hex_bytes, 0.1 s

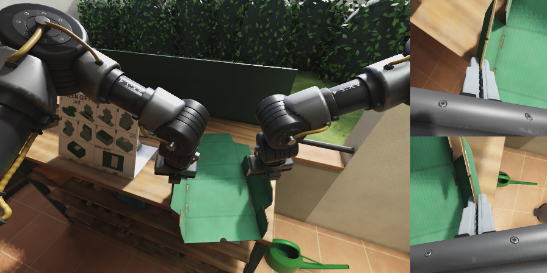R 198 460 375, 18 92 35, 98 -20 4, 2. L -99 460 362, -21 92 33, 98 20 4, 2. Base. Head 3 39. Camera 1456, 0 63 78, 100 0 0

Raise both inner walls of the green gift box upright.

7CC8AB89487D7EA83EFFF7C076189277F7FC7B9FF6800800800800800
